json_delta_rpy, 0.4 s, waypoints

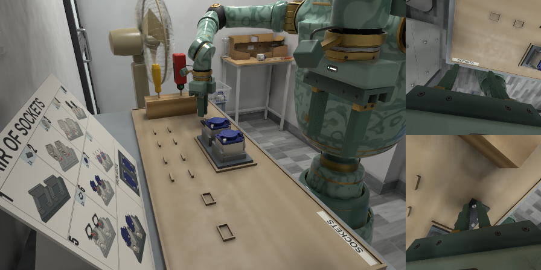R 439 -220 889, 0 0 -100, -69 -72 0, 17. L 409 340 1051, 0 -1 -100, 1 -100 1, 62. Base. Camera 699 623 1236, -26 -86 -44, -95 30 -2

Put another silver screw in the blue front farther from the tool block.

{"right": {"position": {"x": -0.5, "y": 1.3, "z": -14.7}, "rotation": {"roll": 0.0, "pitch": -0.1, "yaw": 0.1}}, "left": {"position": {"x": -0.1, "y": 0.3, "z": -0.1}}}
